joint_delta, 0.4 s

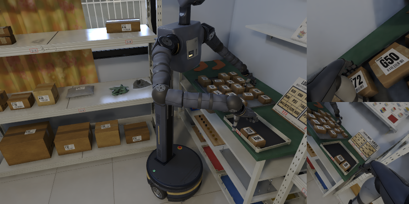R joints 55 49 -60 85 104 -61 -56, 559 -194 296, 3 13 -99, 23 96 14, 96, tips 15 -12 123, 21 106 124, 4 106 125, -13 107 122, -28 104 102. L joints -18 59 -7 52 42 -20 53, 286 748 42, 0 0 -100, -54 -84 0, 72, tips 15 0 124, 21 -86 125, 4 -87 125, -13 -87 121, -27 -90 109. Torso joints 923. Base. Camera 807 -1077 940, -60 61 -52, 73 68 -4

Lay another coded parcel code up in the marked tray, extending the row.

Rt500500500i500500500r500500500l500500500 L500500500500500500500484t500488501i500506500m500502500r500503500l500499500 B500500500
